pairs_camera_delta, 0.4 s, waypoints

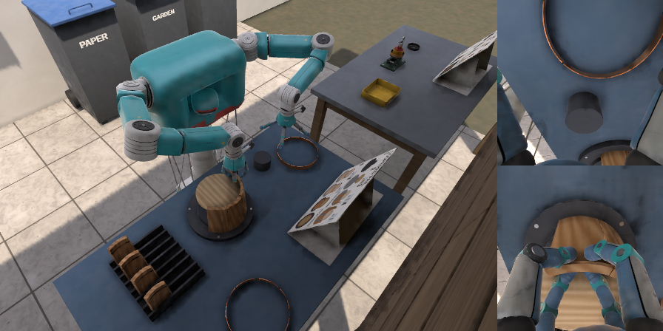R -50 40 1169, 2 64 77, -2 77 -64, 14, tips 0 -14 120, 15 0 121, 0 14 121, -14 0 120. L 158 -137 1359, 0 65 76, 98 17 -14, 126, tips 0 105 99, 104 0 100, 0 -104 100, -104 0 100. Base. Camera 1067, 1 -65 -76

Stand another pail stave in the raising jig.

R: position x=+0 y=+1 z=+1 rotation rx=-0.1 ry=-0.2 rz=+0.1 grip=+1 thumb thumb_x=+0 thumb_y=-2 thumb_z=+0 index index_x=+2 index_y=+0 index_z=+0 middle middle_x=+0 middle_y=+2 middle_z=+0 ring ring_x=-2 ring_y=+0 ring_z=+0 | L: position x=+0 y=+0 z=+0 thumb thumb_x=+0 thumb_y=+0 thumb_z=+0 index index_x=+1 index_y=+0 index_z=-1 middle middle_x=+0 middle_y=-2 middle_z=-2 ring ring_x=-2 ring_y=+0 ring_z=-2 | base forward=+0 left=+0 turn_left=+0.0
